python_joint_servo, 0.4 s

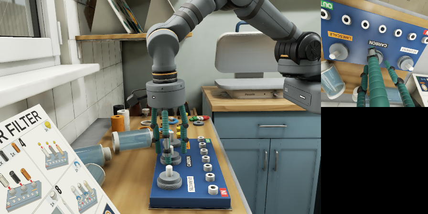R joints -38 15 50 81 -17 61 132, 574 268 910, -4 -3 -100, -82 57 2, 68. Torso joints 792. Base. Camera 545 945 1207, 7 -97 -24, -100 -7 -3
arm.servo_j([-0.670, 0.253, 0.865, 1.415, -0.298, 1.068, 2.310])
arm.gripper.move(0.068)
torso.move(0.792)
base.move(0.000, 0.000, 0.000)

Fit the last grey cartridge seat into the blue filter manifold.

arm.servo_j([-0.675, 0.269, 0.788, 1.491, -0.302, 1.064, 2.299])
